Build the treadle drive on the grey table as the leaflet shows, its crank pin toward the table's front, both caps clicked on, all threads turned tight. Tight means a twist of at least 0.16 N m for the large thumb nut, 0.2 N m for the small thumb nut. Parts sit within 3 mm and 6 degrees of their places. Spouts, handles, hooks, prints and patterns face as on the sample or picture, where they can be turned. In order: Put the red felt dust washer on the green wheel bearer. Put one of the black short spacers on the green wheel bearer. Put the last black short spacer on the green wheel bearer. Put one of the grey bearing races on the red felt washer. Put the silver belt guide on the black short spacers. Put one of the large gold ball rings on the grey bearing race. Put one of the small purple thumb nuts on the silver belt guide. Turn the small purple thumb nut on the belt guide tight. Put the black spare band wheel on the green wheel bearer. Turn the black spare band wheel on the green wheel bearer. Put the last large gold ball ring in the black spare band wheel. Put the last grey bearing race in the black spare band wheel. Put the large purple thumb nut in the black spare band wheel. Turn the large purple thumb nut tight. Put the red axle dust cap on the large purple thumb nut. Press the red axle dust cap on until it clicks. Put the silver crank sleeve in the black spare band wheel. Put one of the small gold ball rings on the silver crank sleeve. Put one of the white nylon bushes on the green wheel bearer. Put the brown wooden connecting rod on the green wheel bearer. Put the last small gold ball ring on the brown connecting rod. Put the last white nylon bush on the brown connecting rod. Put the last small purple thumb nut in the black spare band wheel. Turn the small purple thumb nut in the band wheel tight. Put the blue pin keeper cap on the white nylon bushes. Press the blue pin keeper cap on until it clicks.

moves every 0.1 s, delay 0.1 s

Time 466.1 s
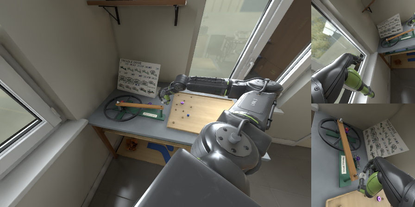C542 R511615381500600500438500578009t518530607i518563608m506544564r490542557l478541552e592555325 L420528210490596525535527410096t515512623i521394624m504394625r487393622l472396602e401545139 E452542

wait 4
R497502498499500499500
R494504496497500497500
R492505496496500496500t499503498
R493505497496500497500
R495507498
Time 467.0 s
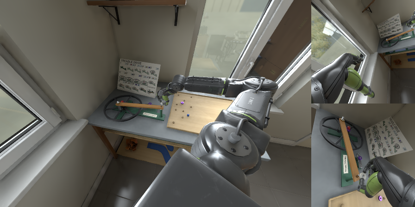C542 R509617379505600496438506578009t517530607i518563608m506544564r490542557l478541552e589555329 L420528210490596525535527410096t515512623i521394624m504394625r487393622l472396602e401545139 E452542

R498508499
R499505501
R500502502
hold
R501500501
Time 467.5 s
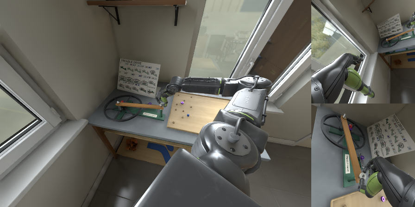C542 R508620380505600494438508578009t517530607i518563608m506544564r490542557l478541552e588555330 L420528210490596525535527410096t515512623i521394624m504394625r487393622l472396602e401545139 E452542

R501500500
hold
R500501499
hold
R499500499
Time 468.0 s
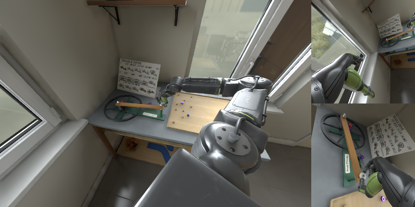C542 R508620379505600494438507578009t517530607i518563608m506544564r490542557l478541552e588555330 L420528210490596525535527410096t515512623i521394624m504394625r487393622l472396602e401546139 E452542

R498500500
hold
R499500501
R499500501
R500500502
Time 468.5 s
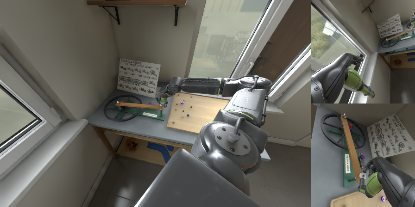C542 R508621379505600494438508578009t517530607i518563608m506544564r490542557l478541552e588555330 L420528210490596525535527410096t515512623i521394624m504394625r487393622l472396602e401546139 E452542

hold
R500501501
R500501500
R500502499
hold
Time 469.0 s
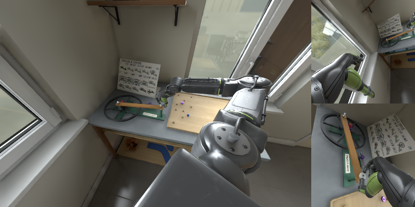C542 R508621380505600495438507578009t517530607i518563608m506544564r490542557l478541552e588555330 L420528210490596525535527410096t515512623i521394624m504394625r487393622l472396602e401546139 E452542

R499500499
hold
hold
R499502500
R500504500
R500505500
